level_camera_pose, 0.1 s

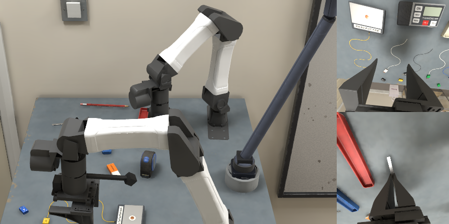R 4 1127 1486, 3 100 -3, 100 -3 -5, 6. L -159 1010 977, -5 100 2, -5 2 -100, 75. Camera 1146, 1 58 81, 100 -2 0
R501782621503600497600497495006 L460752494495600502495502400075

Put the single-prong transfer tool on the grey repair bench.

R501783621503600497600497494000
